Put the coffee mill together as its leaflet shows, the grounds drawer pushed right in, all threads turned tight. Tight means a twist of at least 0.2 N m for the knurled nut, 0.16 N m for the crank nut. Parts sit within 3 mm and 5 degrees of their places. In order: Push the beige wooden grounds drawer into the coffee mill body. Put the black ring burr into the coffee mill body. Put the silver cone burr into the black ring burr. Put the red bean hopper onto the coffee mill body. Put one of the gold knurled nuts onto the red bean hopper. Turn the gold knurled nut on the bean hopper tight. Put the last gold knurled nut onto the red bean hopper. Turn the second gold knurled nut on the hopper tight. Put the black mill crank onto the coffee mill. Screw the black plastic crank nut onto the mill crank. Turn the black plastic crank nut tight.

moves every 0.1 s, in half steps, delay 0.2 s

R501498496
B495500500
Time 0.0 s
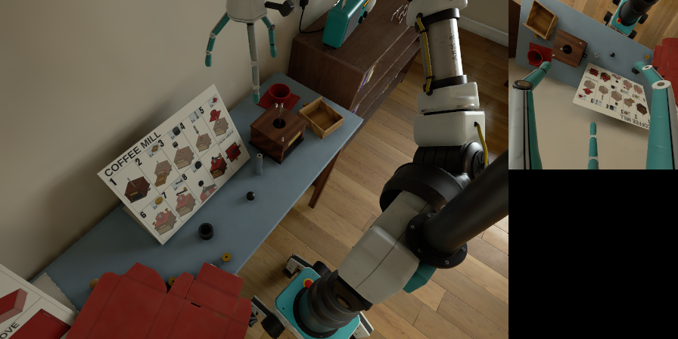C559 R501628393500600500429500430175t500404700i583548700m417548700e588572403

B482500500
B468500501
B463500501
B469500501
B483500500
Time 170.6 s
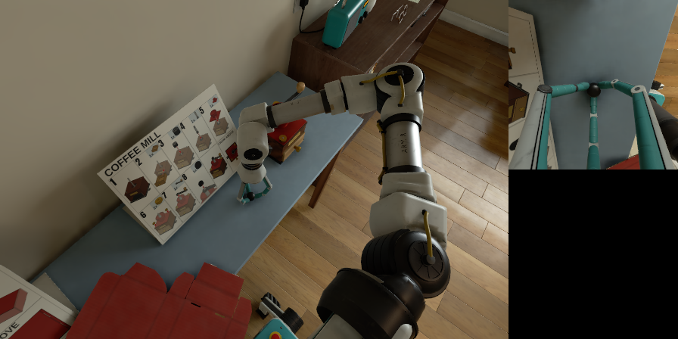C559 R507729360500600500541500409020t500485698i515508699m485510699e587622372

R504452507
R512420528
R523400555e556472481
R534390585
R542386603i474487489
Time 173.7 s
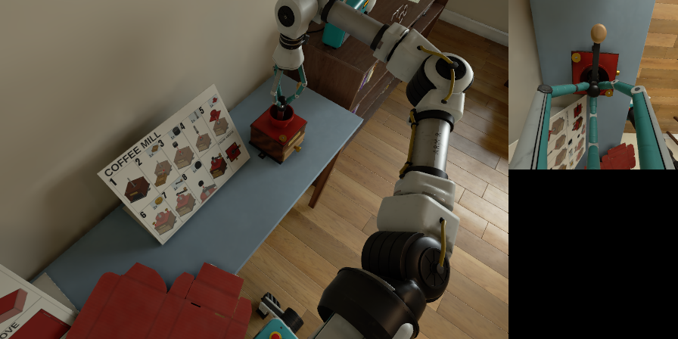C559 R530677419500600500541500409020t500485698i514509699m484509699e602611366

R501506496
R500504498t500516495i474488489m527485487
R500502498
hold
R499498498
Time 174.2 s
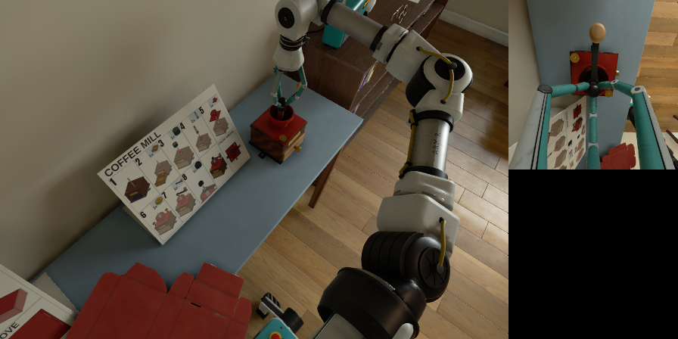C559 R530679419500600499540499408020t500485698i514509699m484509699e602612366

R497498495
R498498493
R500498492
R503496495
R503498497
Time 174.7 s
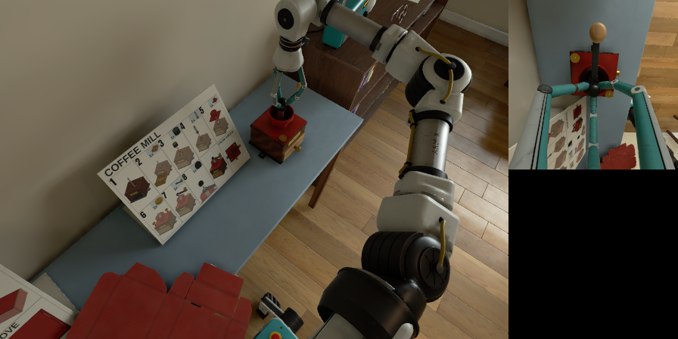C559 R530679419500600499540499408020t500485698i514509699m485509699e602612366

R500498498
R500500498
R499500496
R499500496
hold
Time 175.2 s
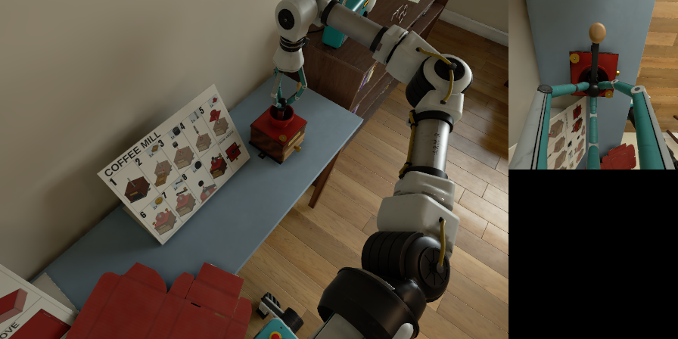C559 R530680419500600499540499408020t500485698i514508699m485509699e602612366

hold
Rt499516495i473490489
hold
hold
R501500496500510500500
R501502496500524500500
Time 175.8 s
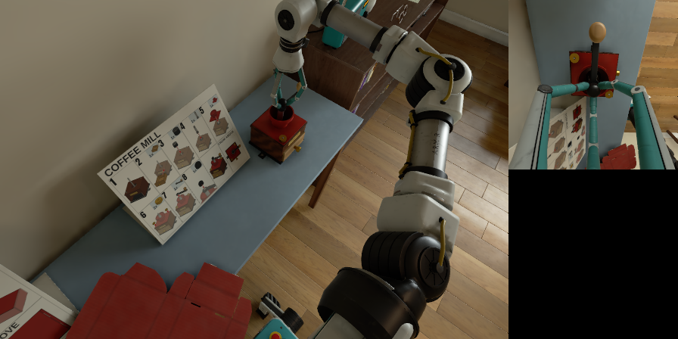C559 R530680419500600499540499408020t500485698i514509699m485509699e602612366

R501502496500548500500
R501502496500568500500
R501500496500588500500e502500499
R501500494500600500500
R501498494500602500500
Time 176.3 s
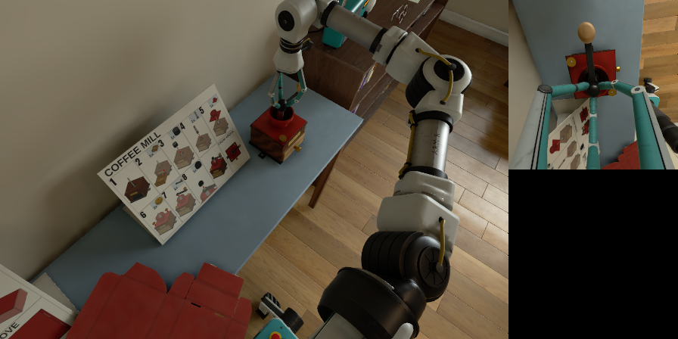C559 R530681419500600499518499402020t500484698i514509699m484509699e602613366

R501498494500592500500
R501498494500564500500
Rt499516495i474489489m528486487
hold
hold
